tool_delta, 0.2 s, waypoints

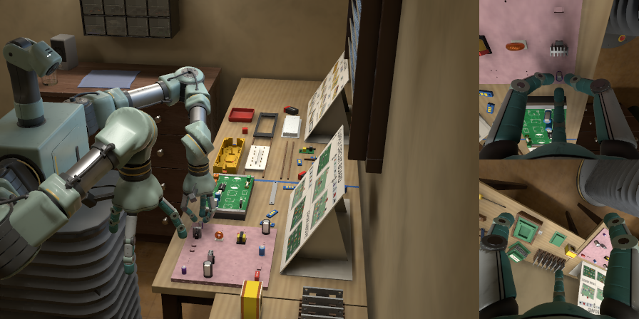R -193 666 953, 0 100 0, 14 0 99, 142, tips 0 -82 147, 71 41 147, -71 41 147. L -119 944 1478, 0 100 0, -93 0 -37, 19, tips 0 18 147, 15 -9 147, -15 -9 147. Base. Camera 984, 0 46 89, 100 0 0

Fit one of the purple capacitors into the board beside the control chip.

R500501500500500500500 L500500514500500499499t500499500i500500500m500500500 B500500500
